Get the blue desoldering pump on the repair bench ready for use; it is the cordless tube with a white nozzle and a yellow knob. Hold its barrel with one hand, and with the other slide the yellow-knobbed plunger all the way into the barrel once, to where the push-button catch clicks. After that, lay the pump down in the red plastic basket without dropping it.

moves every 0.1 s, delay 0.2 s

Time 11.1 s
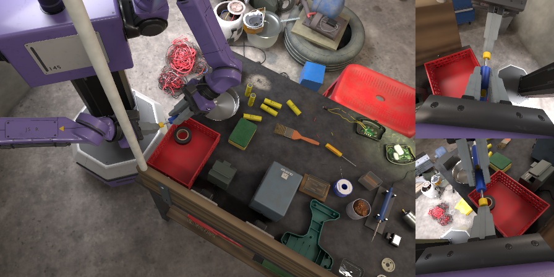C567 R476737356567566533544500410000e356682332 L488734362433567467456500590018e483634417

R513499507
R509499505
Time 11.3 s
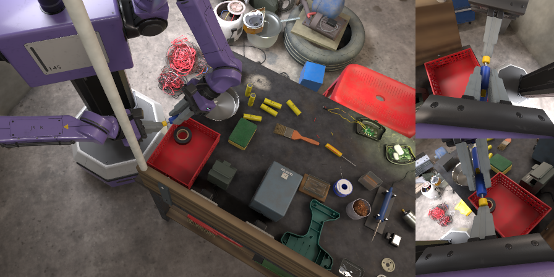C567 R478737357567566533543500410000e359682332 L488734362433567467456500590018e483634417

hold
hold
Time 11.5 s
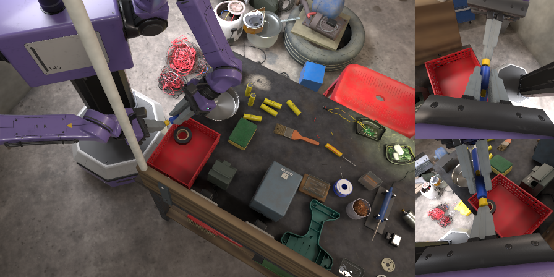C567 R479737358567567533543500410000e361681333 L488734362434568468456500590018e483634417

hold
R494499499
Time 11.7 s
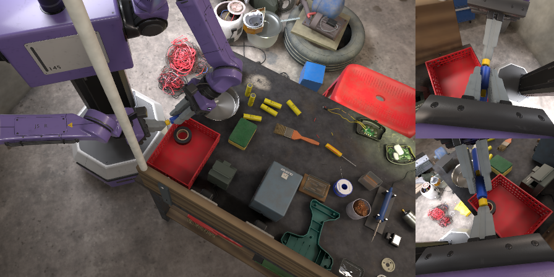C567 R480737358567567532543500410000e361681333 L489734362434568468456500590018e483634417

R482498495 L494501497
R466497490500501499500 L493502488500498501500
R452495485500503500500 L495504476500496500500
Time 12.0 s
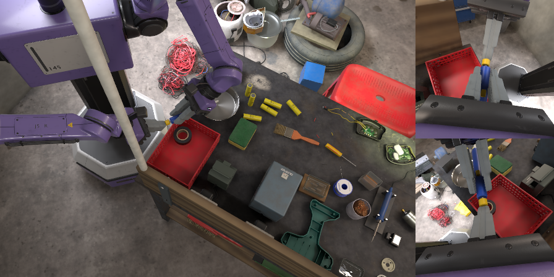C567 R479737358567567532543500410000e361681333 L488734362434568468456500590018e483634417

R444492483500505500500e442491505 L495510460500491500500
R441489484500505500500e439492509 L494518449500486500500
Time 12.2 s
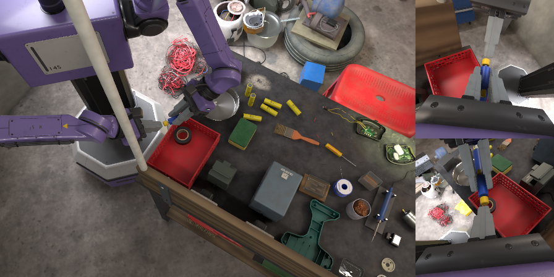C567 R476736357568566532543500410000e357682332 L487734361433567467456500590018e483634416

R441488486501505500500e438494513 L496527449500481500500
R442487488501505500500 L497534456499478499500
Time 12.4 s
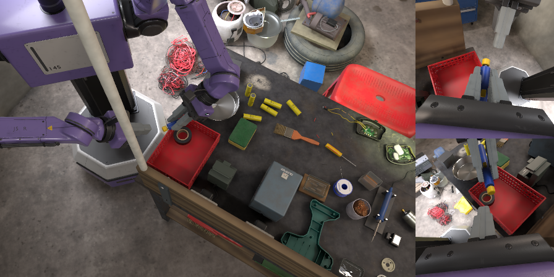C567 R469736355568566531542500409000e348681332 L487735358434567466454500589018e483635413

R446487490 L499542469499480499500
R452488492500503501500 L500547481499484499500e512520469
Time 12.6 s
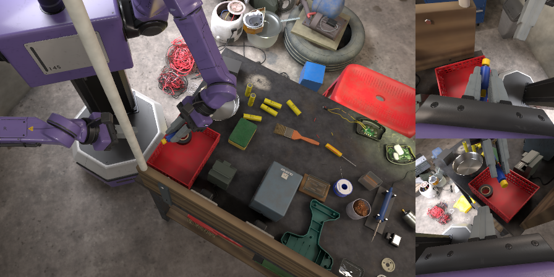C567 R458733351570566528538500408000e337679333 L486739347437567460446499584018e483637407

R463490494 L501548491500489499500e518523470
R474493496 L502547496
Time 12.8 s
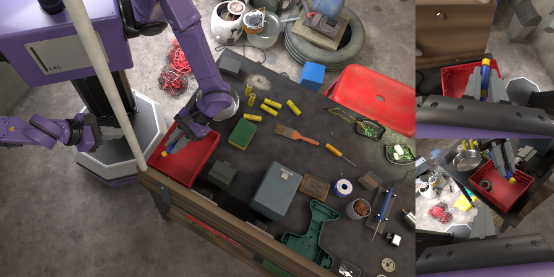C567 R449731349571565527536500407000e328679336 L486745341442567453436500577018e484639402

R485496498 L502542499e527524480
L501538501e539523492
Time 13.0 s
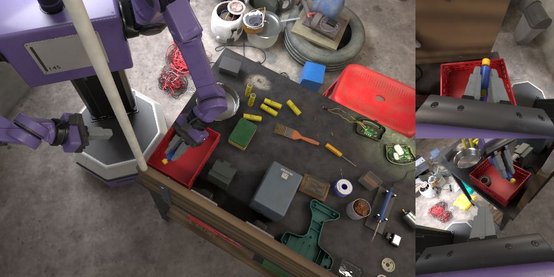C567 R442729347571566526534500406000e320680339 L486753339446567449431500572018e487643397

L501531501e546521503
L501525501e545519509
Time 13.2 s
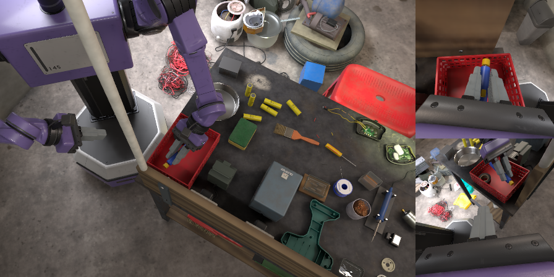C567 R439729347571566525534500406000e317680340 L486758338447567448430500571018e491647393

L501518501500500500500e535516509
L500512500e523512506
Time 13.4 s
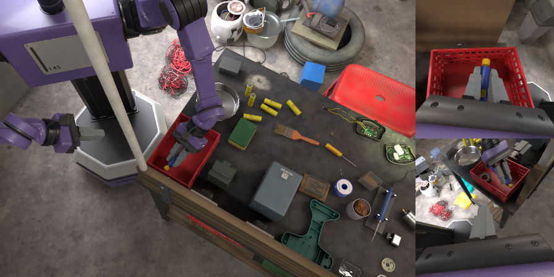C567 R438728347571566526534500406000e317680340 L486766338447567448429500571018e498650393

Le513507504
hold
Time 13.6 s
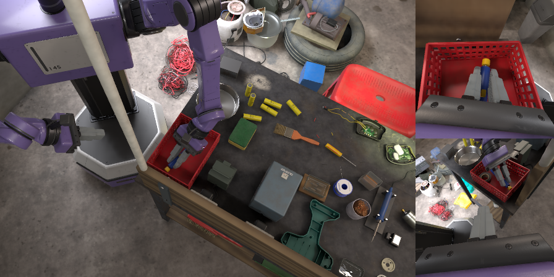C567 R438728347570566526534500406000e317680340 L486769339447567448429500571018e505653395

hold
hold
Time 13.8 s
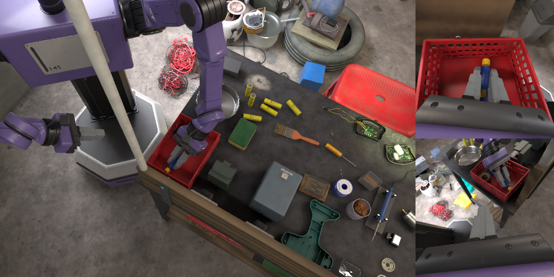C567 R438728347570566526534500406000e317680340 L486771338447567447429500571018e508655395

R500500500500500500536 L500500501500500500518
hold
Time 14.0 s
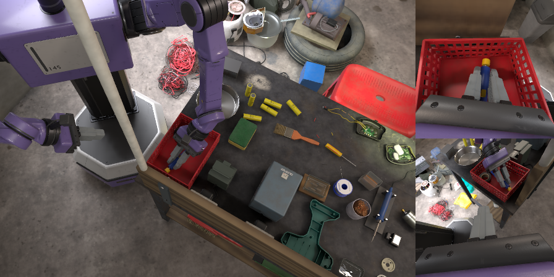C567 R438728347570566526534500406000e317680340 L486771338448567448429500571018e508655396

hold
L500500500
